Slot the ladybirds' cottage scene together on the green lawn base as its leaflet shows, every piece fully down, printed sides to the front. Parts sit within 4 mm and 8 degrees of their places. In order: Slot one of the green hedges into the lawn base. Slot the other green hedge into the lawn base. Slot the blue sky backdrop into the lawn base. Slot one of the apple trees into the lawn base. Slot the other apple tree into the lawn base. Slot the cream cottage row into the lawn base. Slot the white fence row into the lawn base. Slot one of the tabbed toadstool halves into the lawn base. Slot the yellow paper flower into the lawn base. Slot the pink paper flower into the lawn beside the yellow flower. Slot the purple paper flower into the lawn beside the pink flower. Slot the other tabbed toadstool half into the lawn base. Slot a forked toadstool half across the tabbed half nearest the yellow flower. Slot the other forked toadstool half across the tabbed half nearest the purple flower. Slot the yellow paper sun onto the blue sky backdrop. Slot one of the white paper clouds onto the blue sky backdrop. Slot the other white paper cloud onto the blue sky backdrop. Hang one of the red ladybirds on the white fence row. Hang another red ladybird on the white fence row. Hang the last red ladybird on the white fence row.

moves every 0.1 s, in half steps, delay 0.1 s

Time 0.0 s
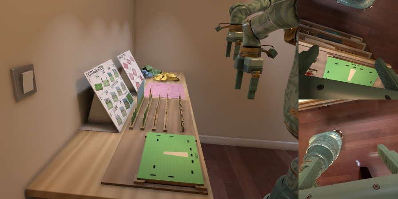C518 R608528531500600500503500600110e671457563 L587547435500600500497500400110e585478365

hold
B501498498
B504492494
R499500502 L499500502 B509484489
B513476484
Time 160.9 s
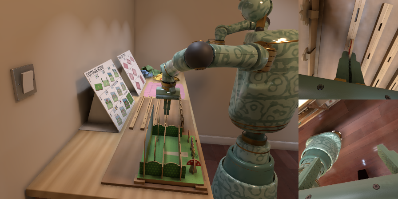C518 R621552631502600499539500592110e690481638 L526593494500600500401500510002e542513429

L510446467499482497500
L512460462498474499500
L512470462498466499500e526482465
L512476462498462499500
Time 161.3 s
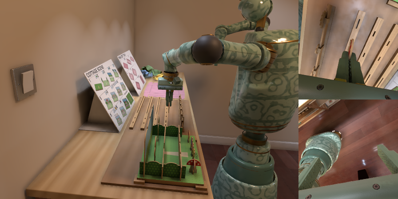C518 R621552631502600499539500592110e690481638 L527581488500600500400500497002e547508421

L513480460500462500500
L511484459500464500500
L511486459498464499500
L512488462498464499500
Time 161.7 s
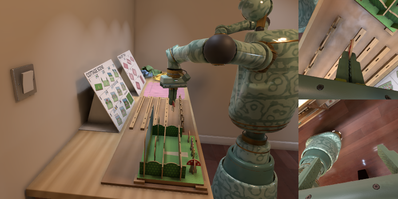C518 R621552631502600499539500592110e690481638 L530576479500600500405500469002e554507413

L512488462500464500500
L512488462500462500500
L513490460498462499500
L513490460498464499500
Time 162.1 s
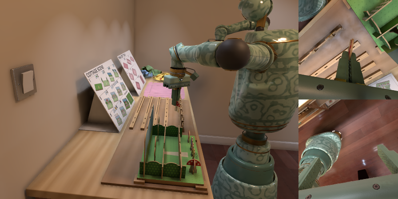C518 R621552631502600499539500592110e690481638 L532574471500600500418500443002e562510406

L512490462501464498500
L512490462500464500500
L513492460498464499500
L512494462498464499500
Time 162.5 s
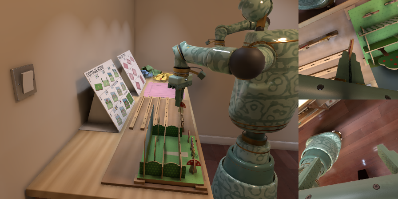C518 R621552631502600499539500592110e690481638 L535571462500600500437500422002e570515399

L512494462498464499500
L512496462500462500500
L513500460500462500500
L513504460498464499500
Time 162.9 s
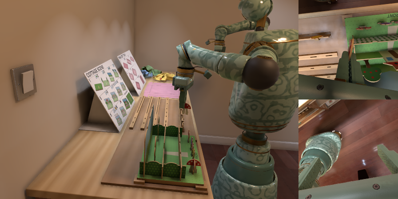C518 R621552631502600499539500592110e690481638 L538570454500600500462500408002e579521395

L512510462498466499500
L509522463500472500500e539530491
L509532469500482500500e536530492
L506532481e524518495
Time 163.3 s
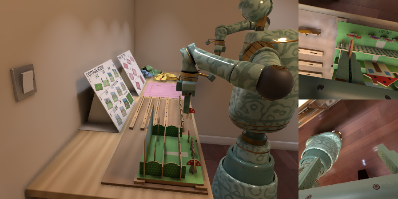C518 R621552631502600499539500592110e690481638 L540573445500600500486500401002e587527392

L503528493e512512498
L501516498
hold
hold
